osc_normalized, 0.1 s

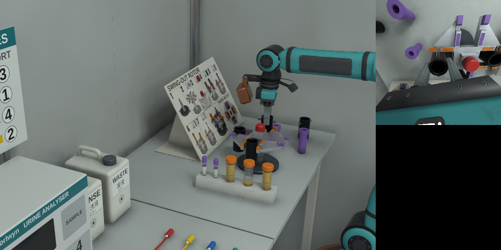R 456 7 989, 0 0 -100, -31 95 0, 41. Camera -252 1646 1730, 49 -77 -40, -84 -54 1

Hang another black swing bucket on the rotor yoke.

[0.000, 0.000, -0.032, 0.000, 0.000, 0.000, 0.40]
